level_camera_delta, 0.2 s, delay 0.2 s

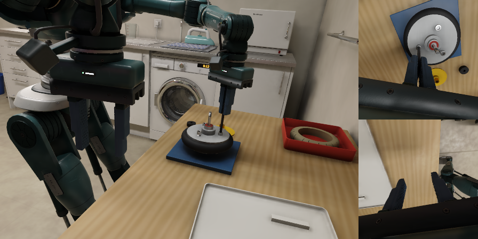R -101 178 322, -2 100 0, -98 -1 19, 49. L 139 230 643, -1 100 -1, -64 0 77, 5. Base. Camera 371, 2 38 92, 100 -6 0

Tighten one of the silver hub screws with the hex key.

R500500500 L501500496500609499495 B500500500
